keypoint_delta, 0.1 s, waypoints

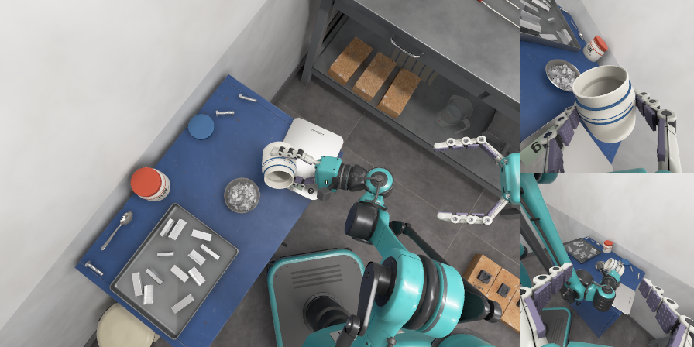R 328 631 102, -91 41 4, 4 -1 100, 116. L 50 887 187, -91 33 25, -18 -85 50, 88. Camera 1030, 0 98 18, 100 0 0

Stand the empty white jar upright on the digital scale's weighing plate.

R499500500500500500500500500 L543509518542536555480464503
